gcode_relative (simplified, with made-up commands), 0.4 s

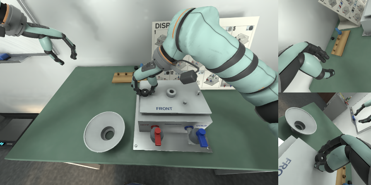R 482 46 134, 0 -1 -100, 1 100 -1, 22, tips 13 18 104, 21 52 106, 6 53 106. L 529 314 221, 0 0 -100, -91 42 0, 28, tips 12 -19 105, 20 -59 105, 6 -60 106. Base. Camera 261 16 386, 65 14 -75, 15 -99 -5

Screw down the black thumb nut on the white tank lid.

T1 G91 G1 X-0.8 Y0.4 Z-0.4 A-0.1 B-0.1 C-46.9 S3.8
T1 M100 (thumb) 1.0 14.4 -2.8
T1 M100 (index) -0.9 -6.5 -2.0
T1 M100 (middle) -0.8 -6.0 -2.6
T2 G91 G1 X0.0 Y0.0 Z0.0 A0.0 B0.0 C0.0 S28.2
